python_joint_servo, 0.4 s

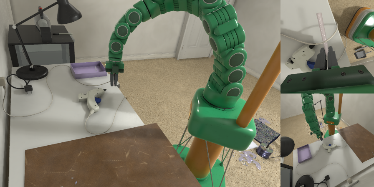R joints -26 11 29 23 -49 18 -96, 612 70 822, -8 13 -99, -87 -50 0, 10. Camera 265 943 1388, 18 -82 -54, -94 -30 15
arm.servo_j([-0.449, 0.192, 0.501, 0.410, -0.853, 0.322, -1.682])
arm.gripper.move(0.010)

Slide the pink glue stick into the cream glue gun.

arm.servo_j([-0.508, 0.240, 0.587, 0.276, -0.341, 0.479, -2.212])
arm.gripper.move(0.000)
